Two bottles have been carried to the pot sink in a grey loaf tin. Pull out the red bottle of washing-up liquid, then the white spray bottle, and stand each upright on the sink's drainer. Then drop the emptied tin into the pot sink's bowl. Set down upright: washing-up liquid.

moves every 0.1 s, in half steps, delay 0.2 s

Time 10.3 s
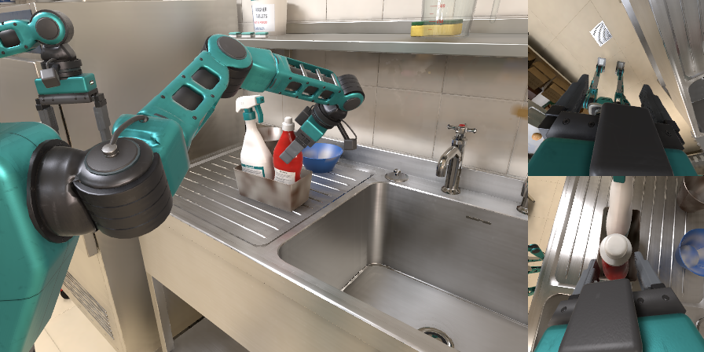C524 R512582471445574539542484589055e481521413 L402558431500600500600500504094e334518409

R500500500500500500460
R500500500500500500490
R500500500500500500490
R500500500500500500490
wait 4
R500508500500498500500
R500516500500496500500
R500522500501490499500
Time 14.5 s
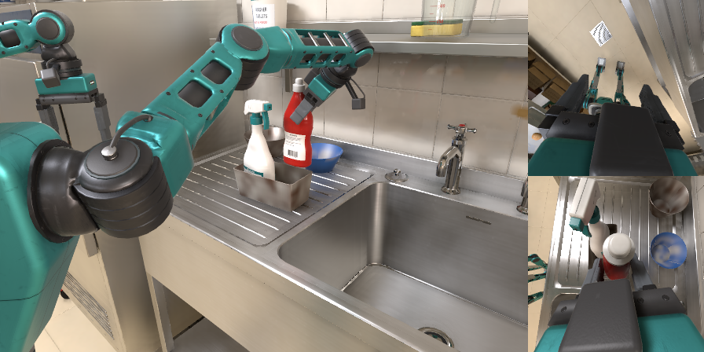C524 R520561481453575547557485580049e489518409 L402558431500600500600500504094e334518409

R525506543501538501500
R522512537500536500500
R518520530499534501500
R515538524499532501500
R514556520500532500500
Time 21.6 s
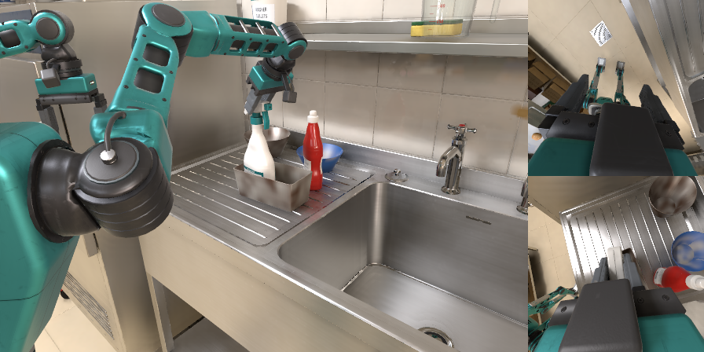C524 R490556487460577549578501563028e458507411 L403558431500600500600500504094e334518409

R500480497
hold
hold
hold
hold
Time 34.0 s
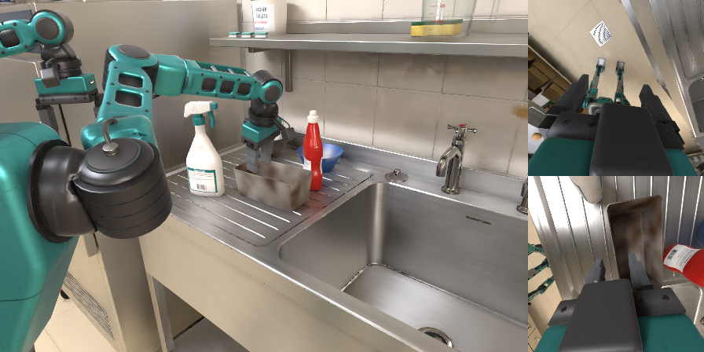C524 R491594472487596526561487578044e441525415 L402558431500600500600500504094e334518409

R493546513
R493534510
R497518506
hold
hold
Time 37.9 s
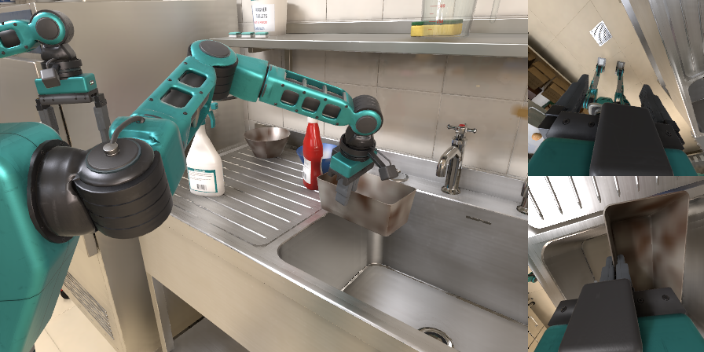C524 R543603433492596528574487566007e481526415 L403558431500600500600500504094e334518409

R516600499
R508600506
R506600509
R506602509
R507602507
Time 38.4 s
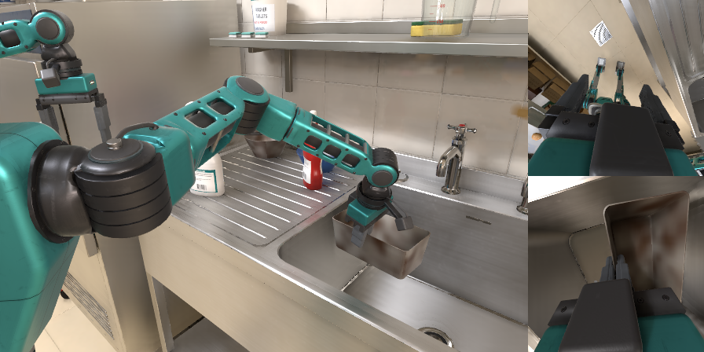C524 R550630432492596528574487566007e490544414 L403558431500600500600500504094e334518409

R506600509
R506600509e516596473
R507598507e510608465
R503588506e510594459
R503572506e515574458
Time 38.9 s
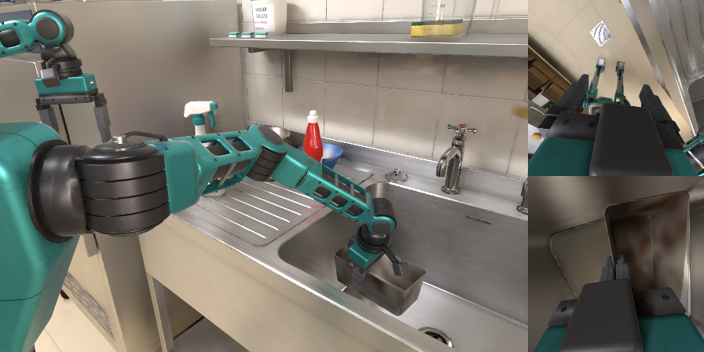C524 R552658434492596528574487566007e495569406 L403558431500600500600500504094e334518409

R501550504e515552463
R500534503e515532472
R500516503e509516486
Re504506496
hold
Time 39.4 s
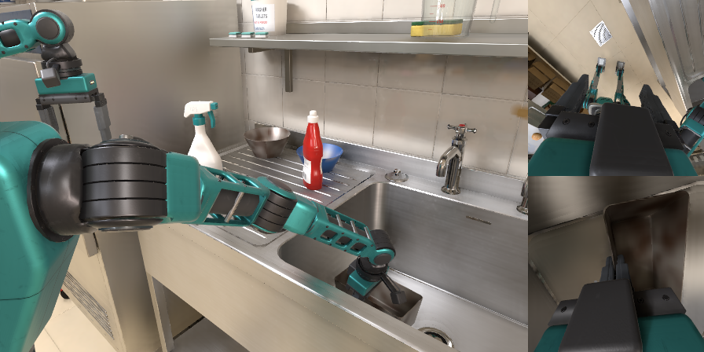C524 R552674435492596528574487566007e499581397 L403558431500600500600500504094e334518409

R499498501
R499500501500500500529
hold
hold
hold
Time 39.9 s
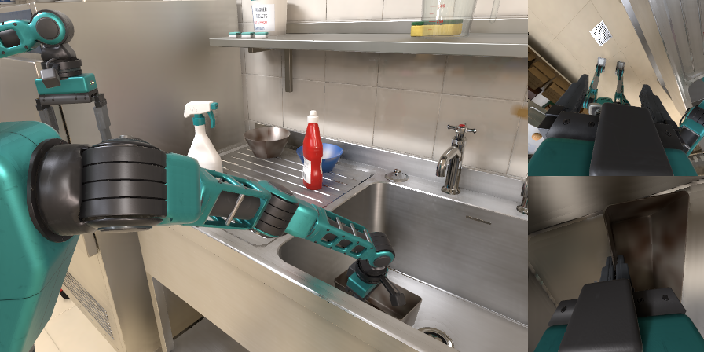C524 R552674435492596528574487566011e499581397 L403558431500600500600500504094e334518409

hold
hold
hold
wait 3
R501502499
hold
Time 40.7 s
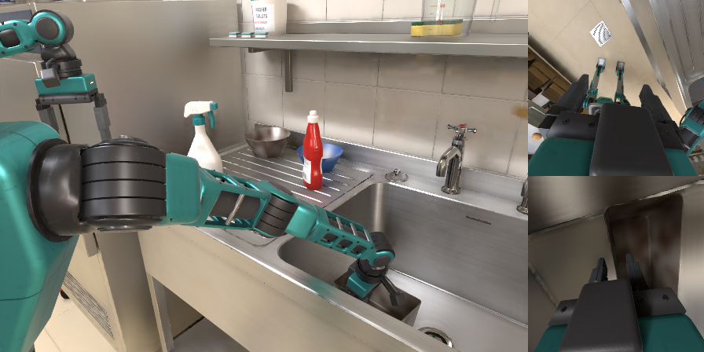C524 R552674435493596528574487566036e499581397 L402558431500600500600500504094e334518409

hold
hold
R503472492
R504444485500500500540
R502422484
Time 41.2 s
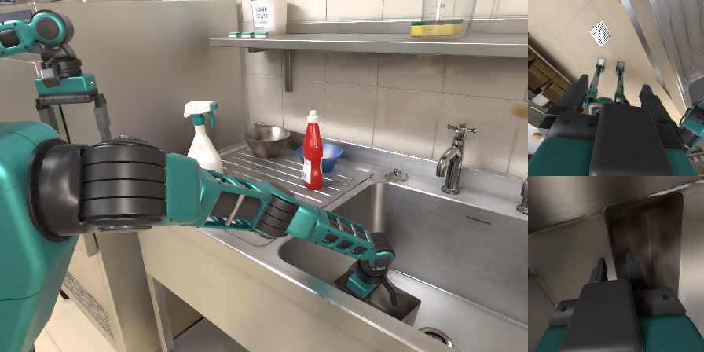C524 R553672434493596528574487566036e498580398 L403558431500600500600500504094e334518409

R500412483
R496404484
R492402486
R492402489
R490402490
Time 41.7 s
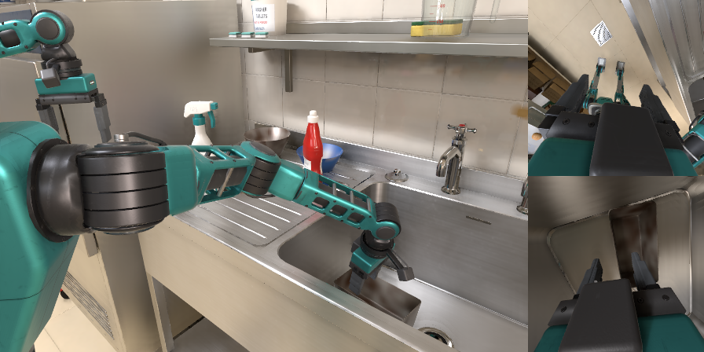C524 R552648430493596528574486565064e490563411 L402558431500600500600500504094e334518409

R490400490
R490400490
R490404490
R492410491
R493424493
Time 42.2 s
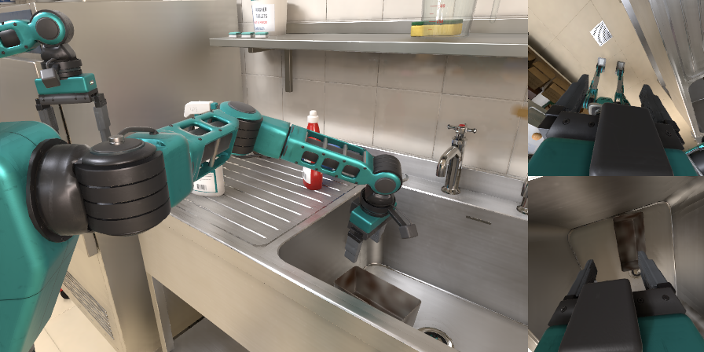C524 R550621427493596528574486565076e484546416 L402558431500600500600500504094e334518409

R494442494
R497470497
R499490499
hold
hold
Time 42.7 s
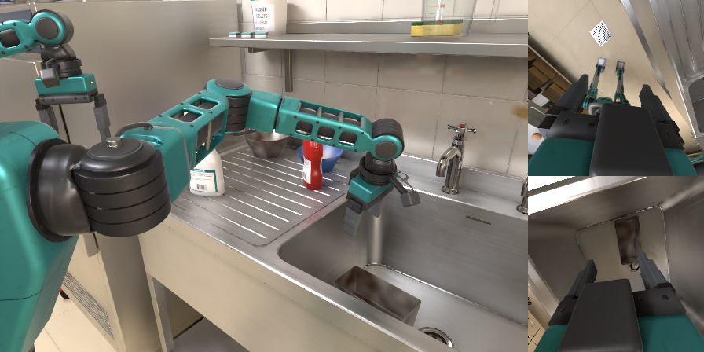C524 R548608425493596528574487566076e481538417 L402558431500600500600500504094e334518409

hold
hold
hold
hold
hold
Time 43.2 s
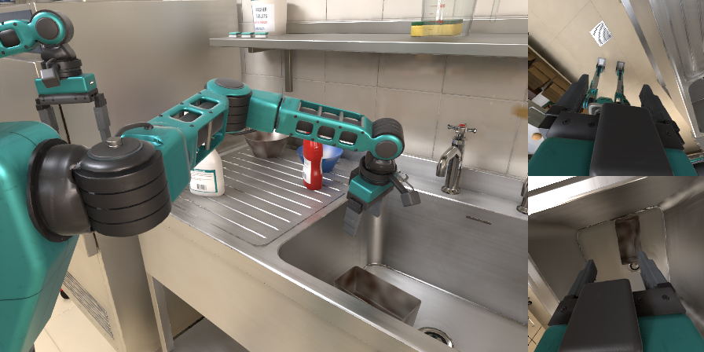C524 R548608425493596528574487566076e481538417 L402558431500600500600500504094e334518409

hold
hold
hold
hold
hold
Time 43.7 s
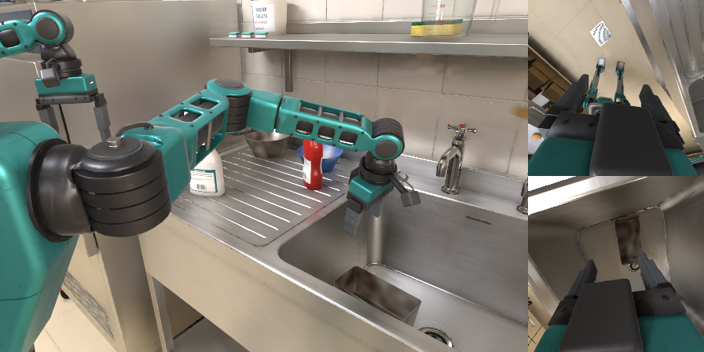C524 R548608425493596528574487566076e481538417 L402558431500600500600500504094e334518409

done
